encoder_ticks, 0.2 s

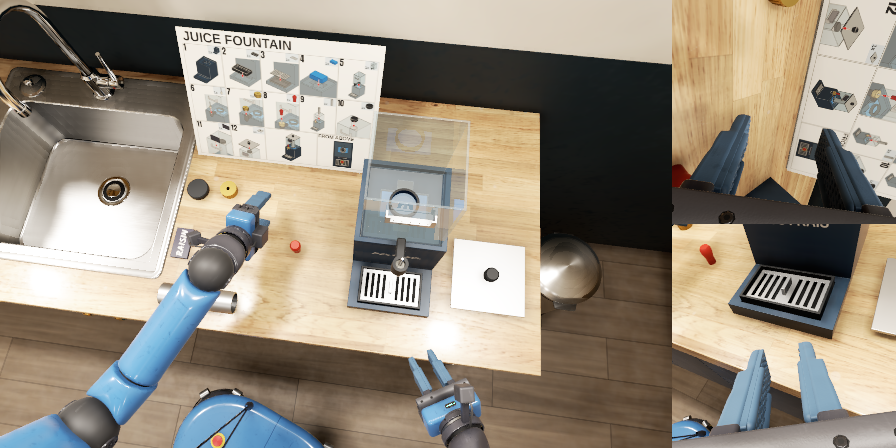R joints 26 6 99 52 -87 111, 549 -249 108, 53 62 -58, 76 -65 0, 26. L joints -9 12 91 -17 -57 -64, 673 176 92, 75 13 -65, 63 19 76, 56. Torso joints 792. Base. Camera 463 -135 992, 27 17 -95, 47 -88 -2
2346,2116,3178,2645,1053,3307,26,1946,2188,3086,1857,1401,1325,56,792,0,0,2048

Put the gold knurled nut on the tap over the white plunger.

2345,2116,3178,2645,1053,3307,26,1958,2192,3058,1803,1422,1104,56,792,0,0,2048
